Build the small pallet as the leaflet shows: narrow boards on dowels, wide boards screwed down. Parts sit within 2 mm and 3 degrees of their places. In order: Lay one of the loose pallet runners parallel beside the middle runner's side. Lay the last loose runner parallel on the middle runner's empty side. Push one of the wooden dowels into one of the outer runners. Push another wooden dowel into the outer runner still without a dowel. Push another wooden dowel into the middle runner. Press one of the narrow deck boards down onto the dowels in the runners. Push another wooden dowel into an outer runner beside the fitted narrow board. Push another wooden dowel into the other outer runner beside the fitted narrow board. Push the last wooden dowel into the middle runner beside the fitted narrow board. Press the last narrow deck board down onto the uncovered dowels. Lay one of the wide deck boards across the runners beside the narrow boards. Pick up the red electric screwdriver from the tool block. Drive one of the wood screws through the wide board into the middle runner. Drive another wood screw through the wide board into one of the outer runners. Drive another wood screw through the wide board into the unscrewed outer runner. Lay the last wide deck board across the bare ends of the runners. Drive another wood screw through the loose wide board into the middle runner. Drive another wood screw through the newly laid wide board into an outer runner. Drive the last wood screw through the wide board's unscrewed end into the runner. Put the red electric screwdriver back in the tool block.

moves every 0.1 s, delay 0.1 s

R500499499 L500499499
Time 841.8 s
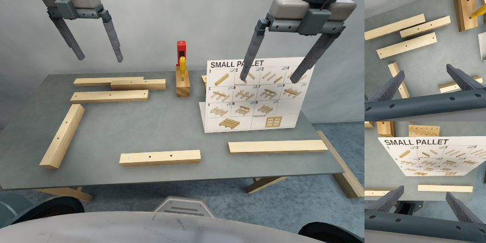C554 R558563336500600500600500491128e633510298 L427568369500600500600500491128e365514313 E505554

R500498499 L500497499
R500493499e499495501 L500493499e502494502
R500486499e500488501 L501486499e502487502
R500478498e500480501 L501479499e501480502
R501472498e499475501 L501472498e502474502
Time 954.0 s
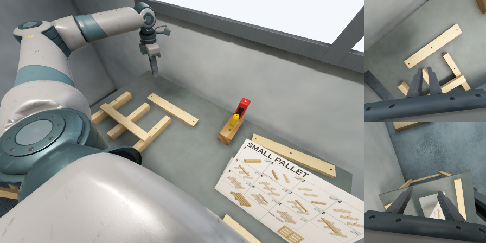C554 R661615226500600500412500452076e638549144 L462617414500600501544500410016e393551363 E537554

L561465493499511500500e548488525
L556468494500510500500e546487522
L548473494500508500500
L532481496500506500500
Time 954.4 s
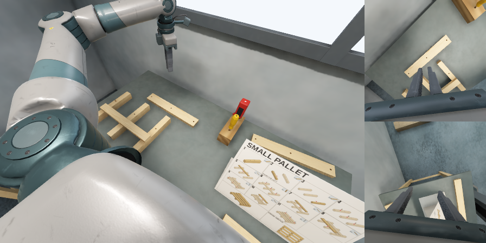C554 R661616226500600500412500452076e638549144 L483605412500600500532500405016e407548371 E537554

L517489497
hold
L500498499500500499500
hold
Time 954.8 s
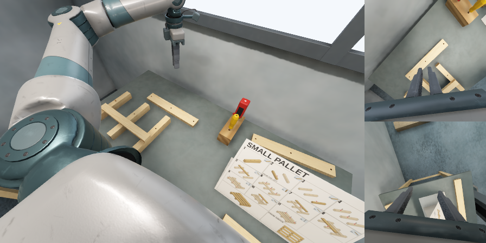C554 R661615226500600500412500452076e638549144 L490601411499600500528500404016e414546374 E537554

hold
B497499496
B490496485
B480492469
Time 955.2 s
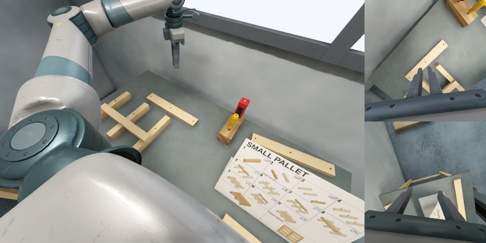C554 R661615226500600500412500452076e638549144 L490601411500600500528500404016e413546373 E537554

B470488454
B462486442
B457485434
B456484431
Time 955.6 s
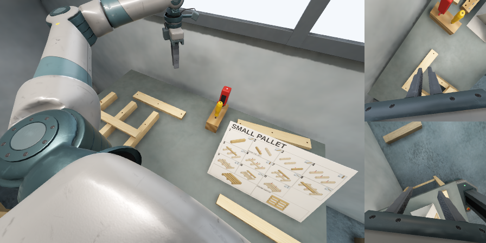C554 R661615225500600500412500452076e640549149 L489601411500600500528500404016e409546374 E537554

B457484433
B461486438
B467488448
B475491461
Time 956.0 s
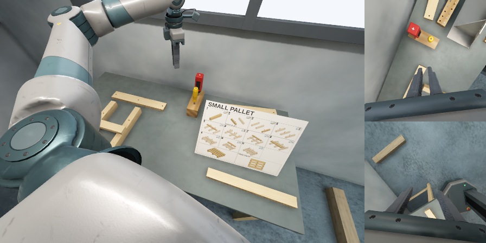C554 R661615226500600501412500452076e638549144 L490601412500600500528500404016e413546375 E537554

B486495477
hold
hold
hold
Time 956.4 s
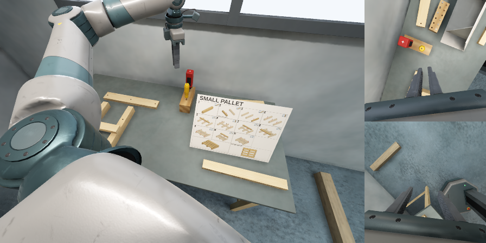C554 R661615227500600501412501452076e638549145 L490601412500600500528500404016e415546376 E537554

hold
hold
hold
hold
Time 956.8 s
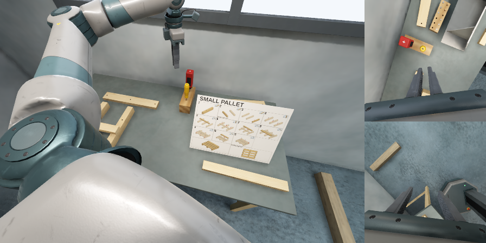C554 R661615226500600500412500452076e638549144 L490601411500600500528500404016e414546374 E537554

hold
hold
hold
hold
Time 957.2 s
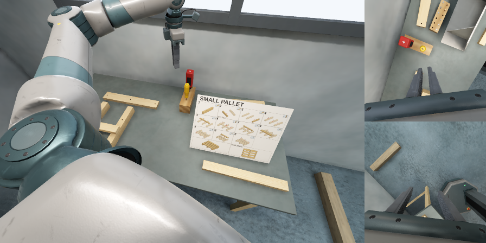C554 R661615226500600500412500452076e638549144 L490601411500600500528500404016e414546374 E537554

hold
hold
L519501500500503500500
L538504500500506500500
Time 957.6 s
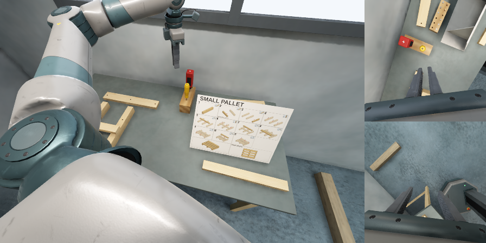C554 R661615226500600500412500452076e638549144 L490601411500600500528500404016e414546374 E537554

L556513497500509500500
L562522493500510500500
L562532488500511500500
L558539486501511500500e551515510
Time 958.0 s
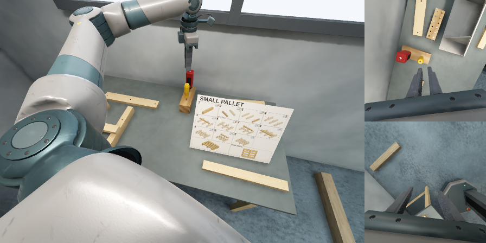C554 R661615226500600500412500452076e638549144 L504605411500600500520500402016e426547378 E537554

L554545483501511500500e548517507
L551548483501511500500
L550550482500511499500
L549552482500511499500
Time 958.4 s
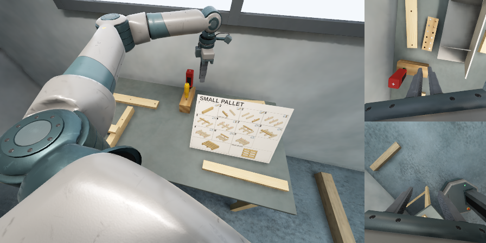C554 R661615226500600500412500452076e638549144 L525620406499600500507500400016e442552381 E537554

L548552482500511499500
L548551481500511499500
L548551481500511499500
L548552481500511499500
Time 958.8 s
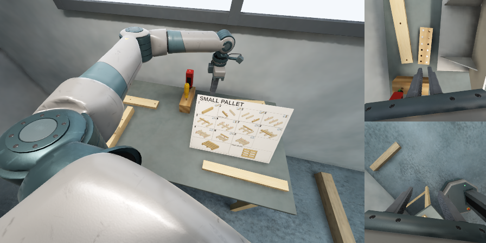C554 R661615226500600500412500452076e638549143 L541637400499600499494499400016e456561381 E537554

L548552482501510499500e552527488
L547551482501510499500
L543546484501510499500
L537540485501509500500
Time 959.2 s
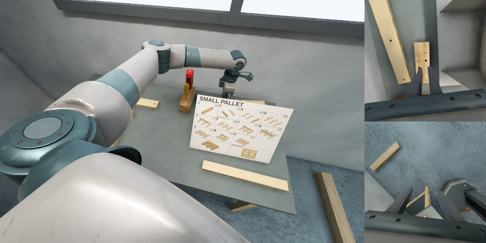C554 R661615226500600500412500452076e637549143 L556654394499600500483500402016e472570377 E537554

L525527490
hold
L504504498500501499500
hold
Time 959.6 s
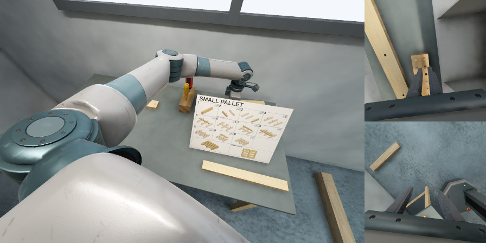C554 R661616226500600500412500452076e637549143 L564663391499600500476500403016e483576373 E537554

hold
hold
L498508501
L498517501
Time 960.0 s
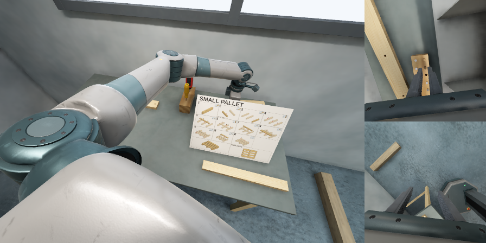C554 R661615226500600500412500452076e637549143 L565663391500600500476500403016e484577373 E537554

L498524501
L499524501
L499516501
hold
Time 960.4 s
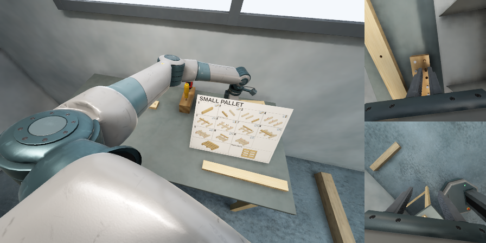C554 R661615226500600500412500452076e637549143 L565671392500600500476500403016e485580371 E537554

hold
L499500499
hold
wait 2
L499499500500500500484
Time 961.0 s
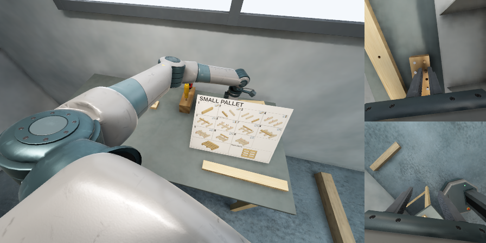C554 R661615226500600500412500452076e637549144 L565672392500600500476500403016e485582371 E537554

hold
hold
hold
L498497500
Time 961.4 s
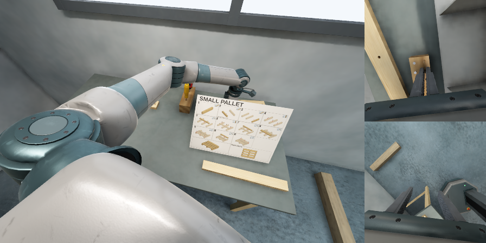C554 R661616226500600500412500452076e637549144 L565672392499600500476500403006e485582371 E537554

L498484500
L498468500e497481507
L497456500500499500500
L493451501500498500500
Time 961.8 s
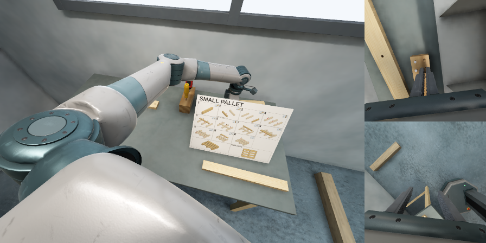C554 R661615226500600500412500452076e637549143 L565666392500600500476500403006e484579372 E537554

L482449503500494500500
L471447507500490500500
L460446510500487500500
L454445512499485500500e456472513
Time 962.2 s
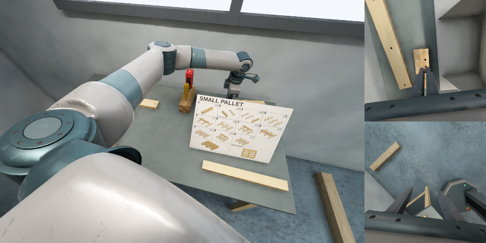C554 R661615226500600500412500452076e637549144 L559650393500600501483501401006e478570376 E537554

L451445512499484500500e455469512
L451445512499483500500
L451446512499483500500
L451445512499484500500
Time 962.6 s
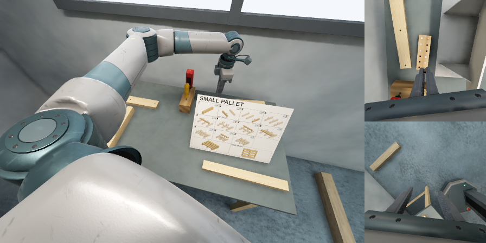C554 R661615226500600500412500452076e638549143 L544632397500600501501501400006e462560380 E537554

L450445512499484501500
L450446512500484501500
L448449511500483501500
L445455509500482500500
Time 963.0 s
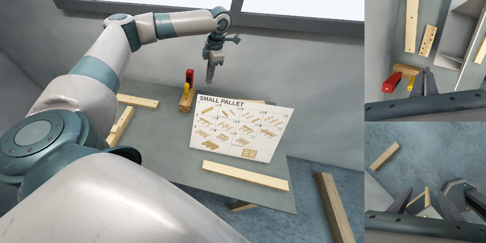C554 R661615226500600500412500452076e638549143 L529614401500600500519500402006e447552381 E537554

L439471503500481500500e448488493
L433489498500481500500e441494489
L431509492499481500500
L432522488499482500500
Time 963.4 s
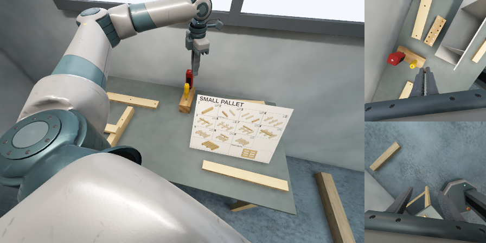C554 R661615226500600500412500452076e638549144 L512606403500600501537501407006e430548379 E537554

L434528486499483500500
L435530485499484500500
L435531485499484500500
L435531485500484500500
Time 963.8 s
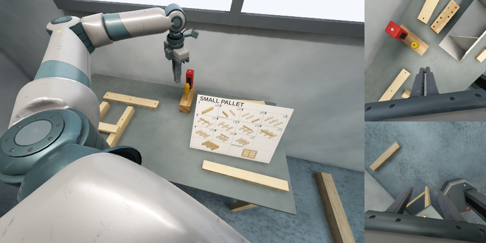C554 R661615226500600500412500452076e638549144 L491614399501600500554500416006e410551372 E537554

L435532485500483501500
L435531484500483501500
L435531485500483500500
L435531485500484500500
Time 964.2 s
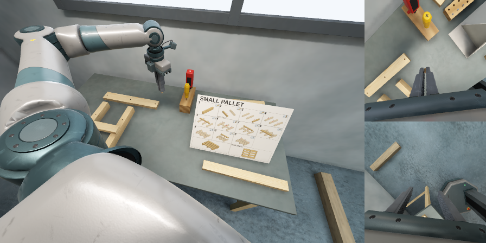C554 R661615226500600500412500452076e638549144 L468626394500600500571500429006e391554362 E537554

L435531485500484500500
L435531485500484500500
L435531484500483500500
L435531485500483500500
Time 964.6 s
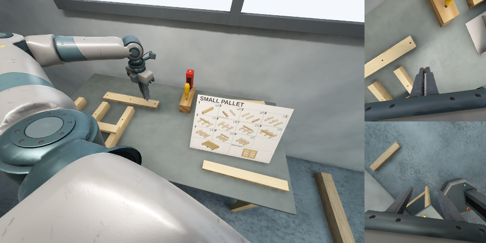C554 R661615226500600500412500452076e638549144 L447636389500600500582500443006e376553349 E537554

L435531485500483500500
L435531485500484500500e472490463
L435531485500484500500e475491464
L437531485500484500500e478492467
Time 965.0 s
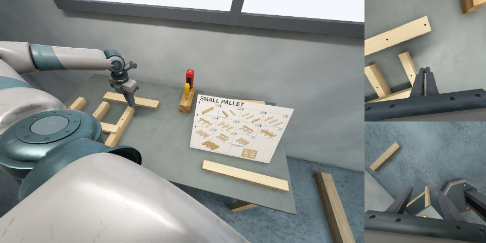C554 R662615226500600500412500452076e639549144 L429645385500600500591500458006e365549337 E537554

L445531487500486500500
L455530489500488500500
L471522493
hold
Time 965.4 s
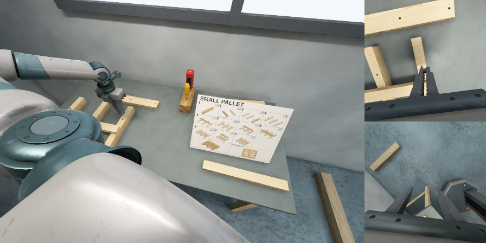C554 R662615226500600500412500452076e639549144 L410657381501600500597499475006e360547328 E537554

hold
hold
hold
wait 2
L500500499
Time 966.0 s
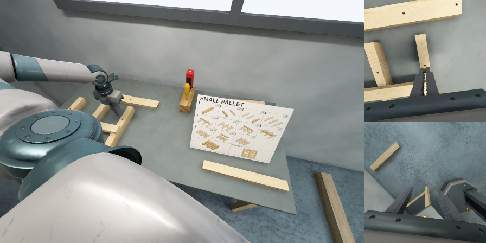C554 R662615226500600500412500452076e639549144 L407659380500600500597500476006e359546327 E537554

L501500498
hold
hold
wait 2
L500509501
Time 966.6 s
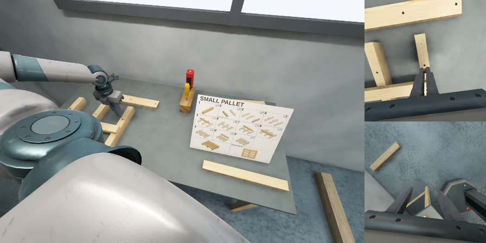C554 R662615226500600500412500452076e639549144 L407659380500600500597500476006e359546327 E537554

L499518503
L499520503
L499516502
L500512500
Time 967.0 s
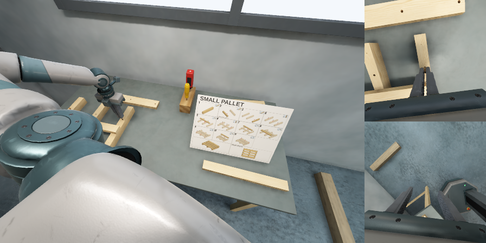C554 R662615226500600500412500452076e639549144 L407663381500600500597500476006e360547329 E537554

L499509499
L499506499
hold
hold
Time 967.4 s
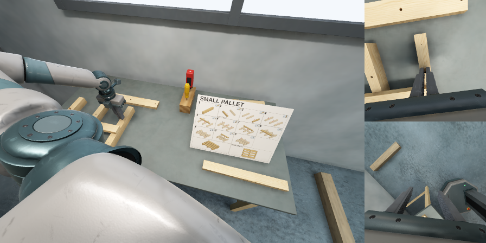C554 R662615226500600500412500452076e639549144 L407667381500600500597500476006e361548331 E537554

hold
L500501499500500500510
hold
hold
hold
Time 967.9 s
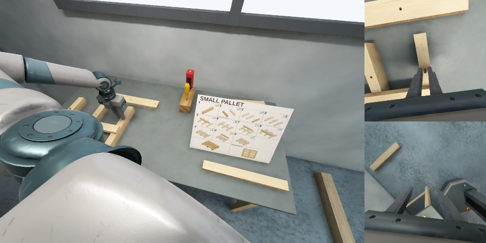C554 R662615226500600500412500452076e639549144 L407667381500600500597500476016e362548331 E537554

L500494499
L500485499
L496482500
L490486502
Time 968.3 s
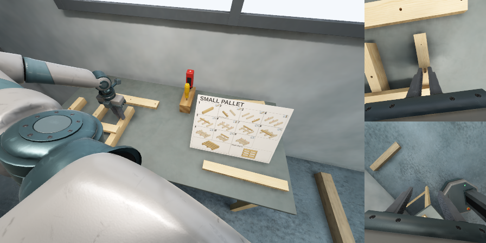C554 R662615226500600500412500452076e639549144 L407666381500600500597500476016e361548331 E537554

L487494502
L491502502
L495509501
L498514500
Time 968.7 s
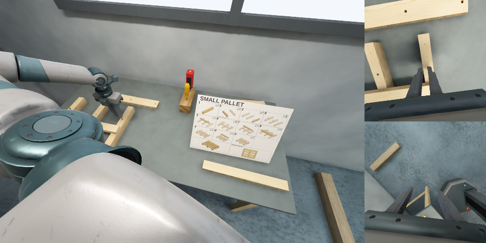C554 R662615226500600500412500452076e639549144 L404663382500600500597500476016e360546328 E537554

L499518499
L499521499
L499521499
L499518499
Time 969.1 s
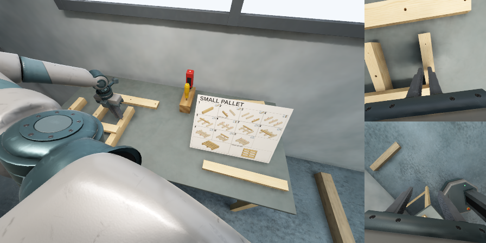C554 R662615227500600500412500452076e638549145 L404666383500600500597500476016e361547331 E537554

hold
hold
hold
L499498499
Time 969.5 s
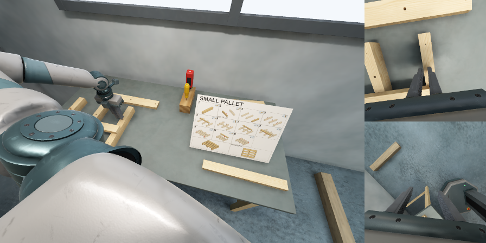C554 R661616227500600500412500452076e638549146 L404667383501600500597499476016e361548332 E537554

L503481500e494500491
L516466504500504501500
L532454508501508500500
L547454511500512500500
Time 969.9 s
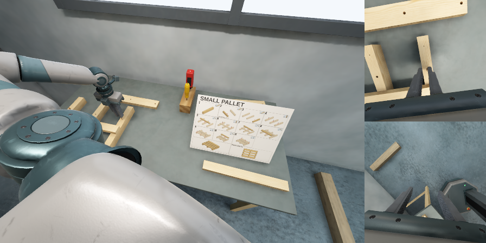C554 R662615226500600500412500452076e639549144 L407661382500600500597500474016e361547328 E537554

L556458515500514500500
L561462518500515500500
L562464518500515500500
L562465518500516500500
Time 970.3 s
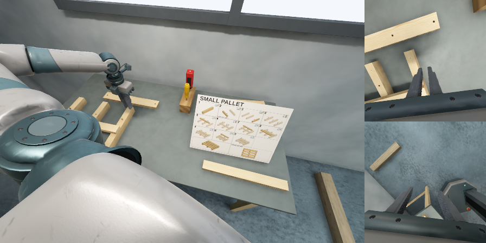C554 R662615226500600500412500452076e639549145 L422649387500600500592500462016e364549335 E537554

L562464517500516500500
L562464517500516500500
L563463518500515500500
L563464518500515500500
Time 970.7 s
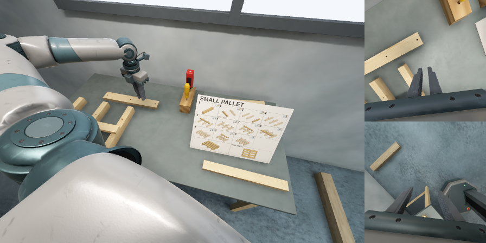C554 R662615226500600500412500452076e638549144 L445637394500600500583500444016e373552347 E537554

L563464518500515500500e546500541
L562464517500516500500e549497539
L562463517500516500500
L562463517501516500500
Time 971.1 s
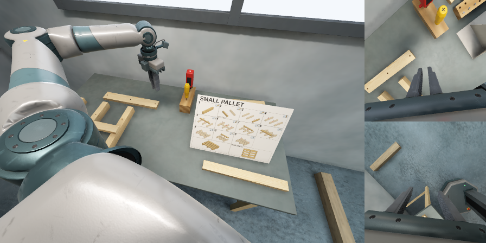C554 R661615226500600500412500452076e638549144 L463627399500600500574500433016e387553359 E537554

L562463518501516500500
L562463518500516500500
L562464517500516500500
L564467516500516500500
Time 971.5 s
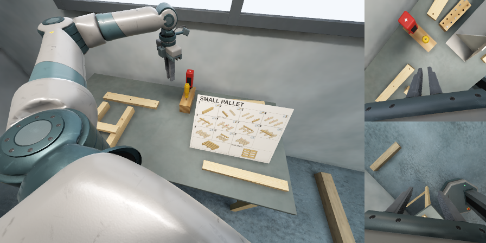C554 R661615226500600500412500452076e638549144 L485613406500600500559500419016e405551370 E537554

L565473513501516500500
L566489507501517499500
L566507499501518499500e562501514
L562526491500517500500e555508510
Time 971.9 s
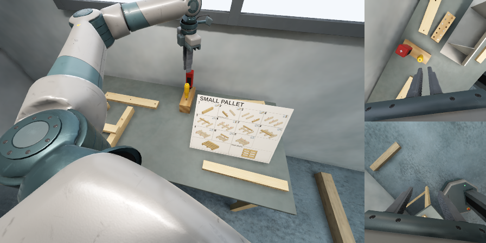C554 R661615226500600500412500452076e638549144 L506606410500600500543500410016e425548378 E537554

L557538486500517500500
L553545484501516500500
L552548482501516499500
L552549481501515499500
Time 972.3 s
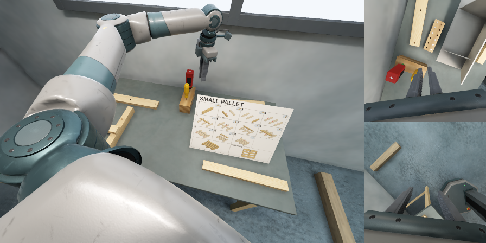C554 R661615226500600500412500452076e638549143 L525618406499600500525500403016e442552381 E537554

L552549481500515499500
L551549481500516499500
L551549482500516499500e551526493
L551549481500516499500e553523491
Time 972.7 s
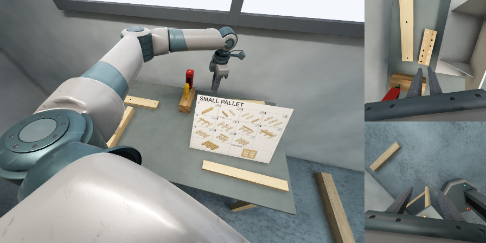C554 R661615226500600500412500452076e638549143 L542635400499600500507500400016e458561381 E537554

L551548482501515499500e556524488
L551549481501515499500
L551548482501515499500
L547545483501514499500
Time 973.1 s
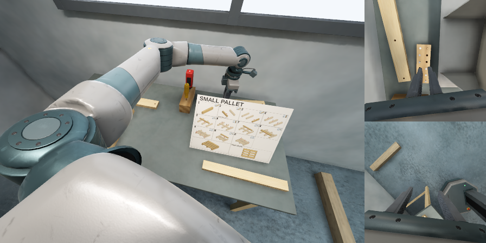C554 R661615226500600500412500452076e637549143 L559650394500600500490500400016e475568377 E537554

L540538485501513500500
L526525490
hold
L504504498500502499500
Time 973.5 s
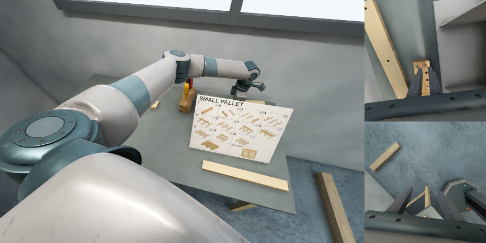C554 R661615226500600500412500452076e637549144 L571662390499600500477500403016e490576371 E537554

hold
L499499500500500499500
hold
hold
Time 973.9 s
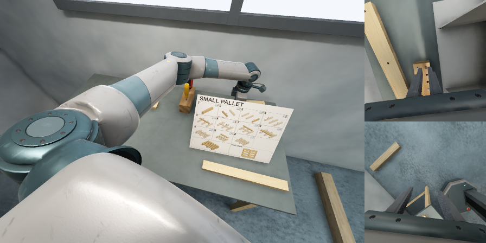C554 R661615226500600500412500452076e637549143 L572663390500600500476500403016e491577370 E537554

hold
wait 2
L497499500
hold
hold
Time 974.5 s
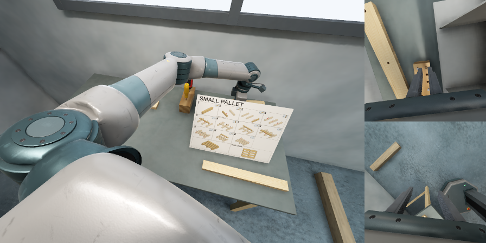C554 R661615226500600500412500452076e637549144 L572663390500600500477500403016e491577370 E537554

hold
hold
L498508499
L498517498
L498524497
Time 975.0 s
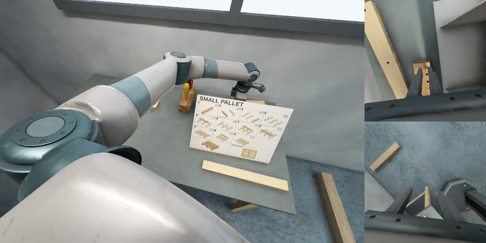C554 R661615226500600500412500452076e637549144 L572664390500600500477500403016e491577370 E537554

L499524498
L499517499
hold
hold
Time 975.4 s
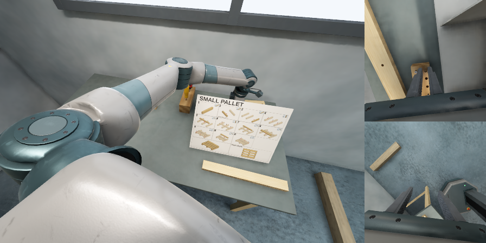C554 R661615226500600500412500452076e637549144 L572671390500600500477500403016e492581368 E537554

hold
hold
L499499499500500500484
hold
hold
